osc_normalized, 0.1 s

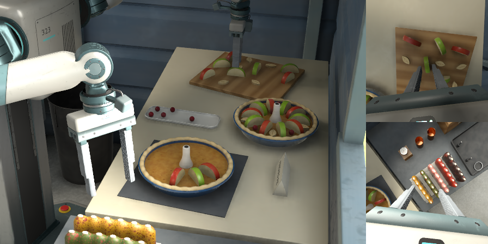R 577 -453 219, 15 -9 -99, -50 -87 0, 80. L 484 546 69, 0 0 -100, -20 98 0, 34. Base. Camera 1140 -1304 958, -37 78 -51, 90 43 1

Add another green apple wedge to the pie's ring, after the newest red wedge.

[0.000, 0.000, 0.000, 0.000, 0.000, 0.000, -0.25, -0.001, -0.004, -0.050, 0.000, 0.002, 0.014, 0.46, 0.000, 0.000, 0.000]
